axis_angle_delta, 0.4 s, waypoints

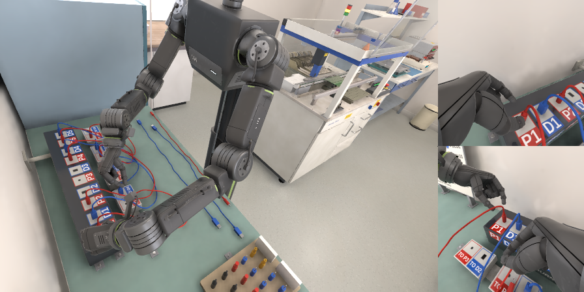R 479 126 145, -28 57 -77, 96 24 -17, 0, tips 13 33 104, 14 43 105, 6 37 54, -9 35 49, -18 34 44. L 581 231 140, -15 -65 -74, -99 16 5, 14, tips 13 -21 104, 15 -58 105, 6 -37 60, -9 -34 53, -18 -33 48. Base. Camera 611 612 743, -56 -53 -64, -77 61 18

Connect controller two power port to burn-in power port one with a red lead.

right position: 0.0 0.9 2.6; rotation: 0.30 0.65 0.70 0.1; thumb: -0.1 0.2 0.1; index: 0.0 -0.1 0.1; middle: 0.0 -0.1 0.8; ring: 0.0 -0.2 0.7; little: 0.0 -0.2 0.6
left position: 0.8 3.5 0.5; rotation: -0.91 -0.20 -0.36 5.7; gripper: 1.4; thumb: 0.0 0.0 0.0; index: -0.2 0.0 0.0; middle: 0.0 0.0 0.2; ring: 0.0 0.0 0.2; little: 0.0 0.0 0.1
base: 0.0 0.0 0.0
